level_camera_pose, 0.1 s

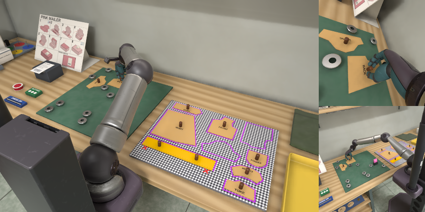R -229 713 1186, 0 100 0, -45 0 89, 19, tips 15 30 124, 24 64 125, 6 65 125, -10 40 66, -22 39 59. Base. Camera 746, -1 61 79, 100 1 0
R443678547500600500455500589019t500500500i500500500m500500500r500500500l500500500 B500500500

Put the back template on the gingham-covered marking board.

R443679547500600500455500589011t500504500i500495500m500496500r500500499
